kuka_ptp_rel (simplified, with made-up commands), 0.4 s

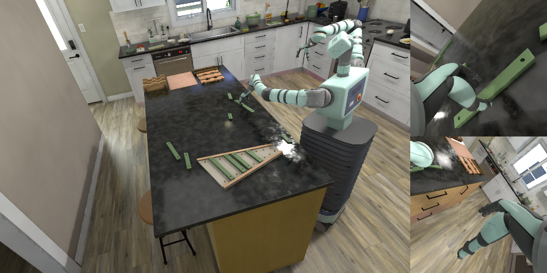R joints 144 77 -94 126 -111 104 -125, 378 -157 342, 0 0 -100, 98 -20 0, 81, tips 13 -10 103, 18 89 104, 3 90 105. L joints 80 24 -61 48 87 -131 159, 635 192 37, 0 0 -100, -22 -98 0, 42, tips 13 -12 104, 18 -66 105, 4 -67 105. Torso joints 271. Base. Camera -456 1397 976, 65 -46 -61, -65 -75 -12

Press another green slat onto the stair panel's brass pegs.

R: PTP_REL {A1 -0.01, A2 -0.09, A3 0.00, A4 -0.05, A5 0.00, A6 0.00, A7 0.02}
L: PTP_REL {A1 -1.16, A2 -0.04, A3 -0.39, A4 0.04, A5 -1.45, A6 1.80, A7 -0.64}
L: GRIP(31.7)
L: SET_thumb({thumb_x -0.2, thumb_y -5.6, thumb_z 0.3})
L: SET_index({index_x 0.0, index_y 5.0, index_z 0.0})
L: SET_middle({middle_x -1.0, middle_y 4.7, middle_z 0.1})
